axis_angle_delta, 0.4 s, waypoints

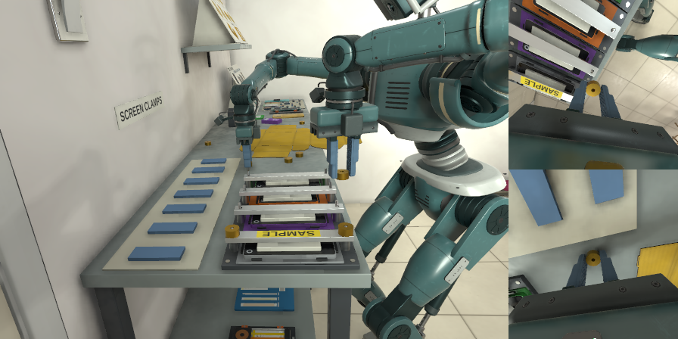R 462 -197 11, 0 0 -100, -30 -95 0, 25. L 361 242 117, 0 -1 -100, -100 5 0, 25. Base. Camera 639 795 343, -18 -92 -34, -97 22 -7

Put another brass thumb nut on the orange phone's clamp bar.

right position: 0.0 0.0 0.9; gripper: 1.3
left position: 0.5 -0.9 -4.0; rotation: -0.01 0.03 1.00 13.7; gripper: 1.4
base: 0.0 0.0 0.0
